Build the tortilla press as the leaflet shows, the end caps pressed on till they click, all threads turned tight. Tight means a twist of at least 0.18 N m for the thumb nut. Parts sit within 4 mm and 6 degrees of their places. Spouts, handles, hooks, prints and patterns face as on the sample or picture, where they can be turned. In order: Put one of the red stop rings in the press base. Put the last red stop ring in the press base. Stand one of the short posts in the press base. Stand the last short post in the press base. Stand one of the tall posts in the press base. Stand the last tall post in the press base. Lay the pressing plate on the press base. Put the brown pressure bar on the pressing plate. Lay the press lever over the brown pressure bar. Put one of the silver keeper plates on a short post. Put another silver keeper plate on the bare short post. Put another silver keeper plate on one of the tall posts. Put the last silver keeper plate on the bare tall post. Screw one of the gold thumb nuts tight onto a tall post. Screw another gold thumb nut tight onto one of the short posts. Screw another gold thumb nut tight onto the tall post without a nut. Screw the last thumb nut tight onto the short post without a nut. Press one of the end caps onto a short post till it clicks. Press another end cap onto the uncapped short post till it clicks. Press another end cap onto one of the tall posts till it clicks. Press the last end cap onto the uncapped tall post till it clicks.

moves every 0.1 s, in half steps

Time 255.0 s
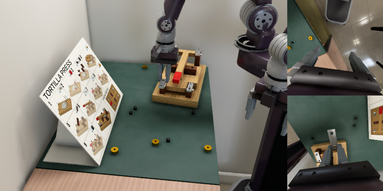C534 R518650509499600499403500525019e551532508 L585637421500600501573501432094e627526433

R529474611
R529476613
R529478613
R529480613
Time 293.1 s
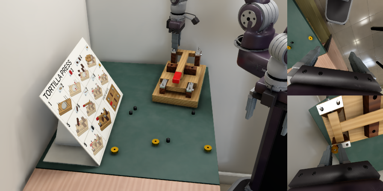C534 R536651584499600501463501407023e563538551 L585637421500600500573501432094e628526433

R502498498498618500500
R502498500500618502500
R502498500500620502500
R502498500498620502500
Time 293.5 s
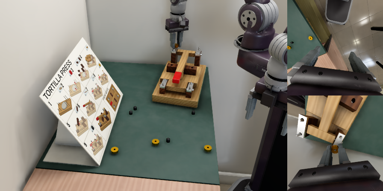C534 R536651584500600501403500477023e563538551 L585637421500600500573501432094e628526433

R502498500498618502500
R502498500500618502500
R502498500500620500500
R502498500500620500500
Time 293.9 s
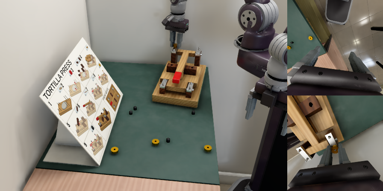C534 R536651584499600501419499558023e563538551 L585637421500600500573501432094e628526433

R502498500500620502500
R502498500500618502500
R502498500500614500500
R502498498500594500500
